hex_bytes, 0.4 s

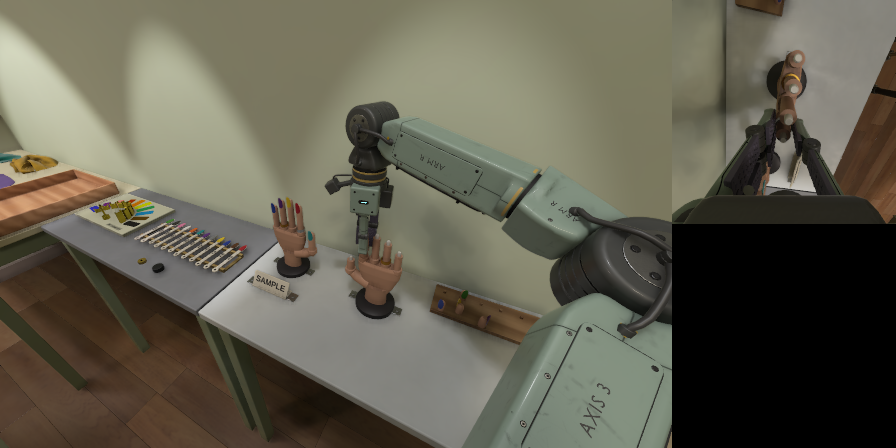R 63 342 456, 0 100 0, -29 0 -96, 21. Base. Camera 1319, 0 54 84, 100 0 0

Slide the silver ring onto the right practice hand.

8028018BD800800800E84800800800
